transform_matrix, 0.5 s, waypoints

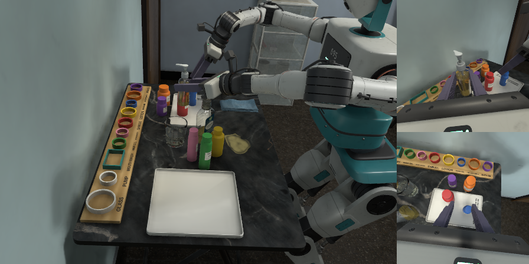R 568 -229 134, 45 -1 -90, -1 -100 1, 54. L 610 -23 207, 76 -56 -34, -59 -81 0, 38. Base. Camera 610 980 710, -5 -82 -56, -100 2 7
right matrix: 0.895 -0.013 0.446 0.568 -0.009 -1.000 -0.013 -0.229 0.446 0.008 -0.895 0.134; gripper: 0.054
left matrix: 0.278 -0.592 0.756 0.610 -0.204 -0.806 -0.556 -0.023 0.939 0.001 -0.345 0.207; gripper: 0.038
base: 0.000 0.000 0.000

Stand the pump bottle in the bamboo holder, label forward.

right matrix: 0.502 -0.009 0.865 0.561 -0.003 -1.000 -0.009 -0.177 0.865 0.002 -0.502 0.104
left matrix: 0.318 -0.378 0.869 0.708 -0.134 -0.926 -0.354 0.095 0.938 -0.004 -0.345 0.188; gripper: 0.030
